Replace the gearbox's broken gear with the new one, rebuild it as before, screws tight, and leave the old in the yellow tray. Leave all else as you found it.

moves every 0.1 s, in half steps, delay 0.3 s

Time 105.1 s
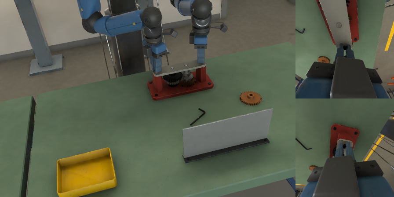C539 R491676512500600500427500569011e427636556 L538676523500600500499500600012e524635599

R500498500499398498500 L497500500498398501500
R500498500500396500500 L497500500500398500500
R500498500500396500500 L497500500500396500500
R500498500500398500500 L499500498498396501500
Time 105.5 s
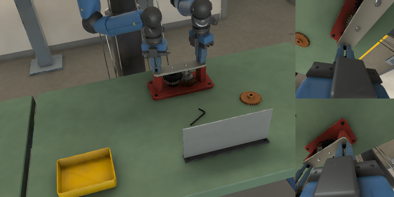C539 R491676512500600500400500498011e427636556 L538675523501600500429501570012e524635599

R500498500500398500500 L499500498498398501500
R500498500500398500500 L499500498498398501500
R500498500499398498500 L499500498500396500500
R500498500499398498500 L499500498500396500500
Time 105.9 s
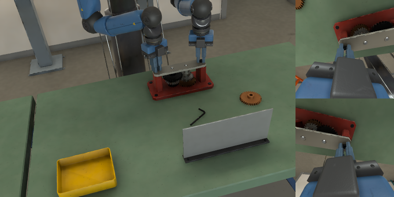C539 R491675512500600500431500428011e427636556 L538675523501600500400501500012e524635599

R500498500500398500500 L499500498498398501500
R500498500500398500500 L499500498498396501500
R500498500500398500500 L499500498500396500500
R500498500500398500500 L499500498500398500500
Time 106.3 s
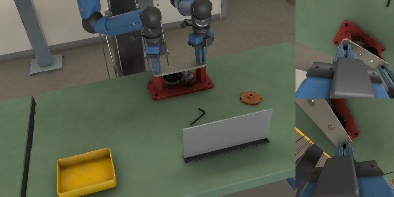C539 R491675512500600500501500400011e427636556 L538675523500600501429501429012e524635599

R500498500499398498500 L499500498499398498500
R500498500499396498500 L500500500499398498500
R500498500498396501500 L500500500498398501500
R500498500498398501500 L500500500498398501500
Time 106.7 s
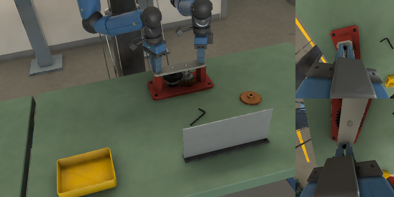C539 R491675512500600500571500430011e427636556 L538675523500600501500501400012e524635599

R500498500500398500500 L500500500500398500500
R500498500500398500500 L500500500500398500500
R500498500500398500500 L500500500499398498500
R500498500500404500510 L500500500502404499510
